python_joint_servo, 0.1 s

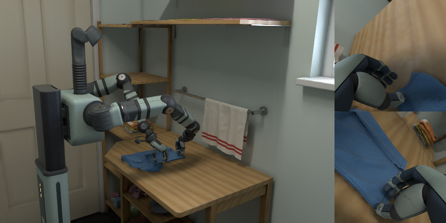R joints 103 15 28 63 -8 -45 -90, 581 -107 36, 0 -1 -100, 3 100 -1, 25, tips 13 20 105, 18 58 105, 4 58 105, -11 58 102. L joints 113 -14 51 99 24 16 -32, 403 -161 43, 0 1 -100, -58 81 1, 25, tips 13 -20 105, 17 -58 106, 4 -58 105, -11 -59 102. Torso joints 670. Base. Camera -462 -1492 726, 55 80 -25, 83 -56 1
right.servo_j([1.797, 0.271, 0.487, 1.096, -0.140, -0.791, -1.573])
right.gripper.move(0.025)
right.move_thumb(0.013, 0.020, 0.105)
right.move_index(0.018, 0.058, 0.105)
right.move_middle(0.004, 0.058, 0.105)
right.move_ring(-0.011, 0.058, 0.102)
left.servo_j([1.976, -0.246, 0.888, 1.735, 0.412, 0.276, -0.563])
left.gripper.move(0.025)
left.move_thumb(0.013, -0.020, 0.105)
left.move_index(0.017, -0.058, 0.106)
left.move_middle(0.004, -0.058, 0.105)
left.move_ring(-0.011, -0.059, 0.102)
torso.move(0.670)
base.move(0.000, 0.000, 0.000)

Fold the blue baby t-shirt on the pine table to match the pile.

right.servo_j([1.782, 0.266, 0.487, 1.083, -0.143, -0.789, -1.574])
right.move_thumb(0.013, 0.021, 0.105)
right.move_index(0.018, 0.059, 0.105)
right.move_middle(0.004, 0.059, 0.105)
left.servo_j([1.963, -0.250, 0.878, 1.732, 0.405, 0.287, -0.567])
left.move_index(0.018, -0.058, 0.106)
left.move_middle(0.003, -0.058, 0.105)
